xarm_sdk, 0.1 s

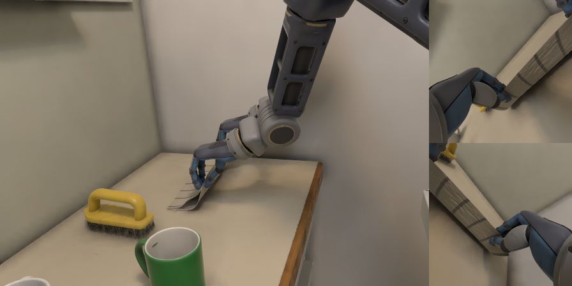R 732 -385 56, 38 4 -93, 92 8 38, 0, tips 13 28 104, 18 40 105, 4 40 106, -10 38 102. L 716 -210 56, 37 4 -93, -92 -8 -38, 0, tips 12 -29 105, 18 -41 105, 4 -41 106, -11 -40 103. Camera 403 418 374, 38 -87 -32, -92 -37 -9
right.set_servo_cartesian([731.7, -385.1, 55.6, 157.8, -0.1, 95.3])
right.set_gripper_position(0)
right.move_thumb(12.7, 28.1, 104.0)
right.move_index(17.8, 39.9, 104.7)
right.move_middle(3.7, 40.2, 105.8)
right.move_ring(-10.4, 38.1, 102.5)
left.set_servo_cartesian([716.4, -210.0, 56.1, -157.9, 0.1, -84.8])
left.set_gripper_position(0)
left.move_thumb(12.4, -29.1, 104.6)
left.move_index(18.3, -41.2, 105.2)
left.move_middle(3.9, -41.1, 105.9)
left.move_ring(-11.1, -40.0, 102.8)

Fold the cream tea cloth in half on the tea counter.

right.set_servo_cartesian([710.5, -389.1, 34.0, 156.1, 0.0, 95.4])
right.move_thumb(17.6, 63.6, 84.9)
right.move_index(14.7, 18.3, 92.1)
right.move_middle(4.4, 27.6, 98.4)
right.move_ring(-10.4, 38.8, 102.5)
left.set_servo_cartesian([694.2, -209.9, 33.8, -156.2, -0.1, -84.5])
left.move_thumb(18.3, -66.0, 83.3)
left.move_index(15.3, -19.3, 92.9)
left.move_middle(4.4, -29.3, 98.5)
left.move_ring(-10.4, -38.4, 102.4)
